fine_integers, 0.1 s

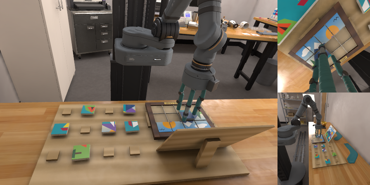R 451 168 52, -1 0 -100, -1 -100 0, 59. Base. Camera 931 -130 483, -81 16 -56, 14 99 8
45132,16818,5238,-31410,100,115,5877,0,0,0

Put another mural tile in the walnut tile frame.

45132,16818,4838,-31410,151,110,4797,3,-1,0
